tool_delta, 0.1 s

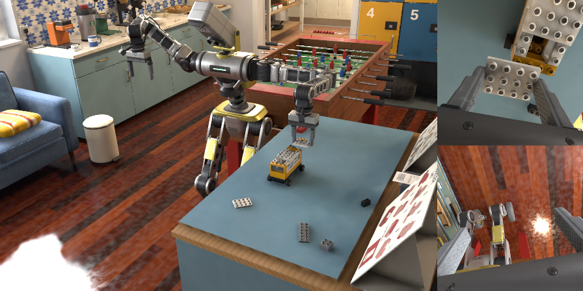R -399 601 1971, 0 100 0, -85 0 53, 110. L 299 787 1566, 0 100 1, -87 0 50, 63. Base. Camera 1743, -2 45 89, 100 5 0

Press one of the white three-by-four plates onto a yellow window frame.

R500500500 L530517501501501506490 B500500500
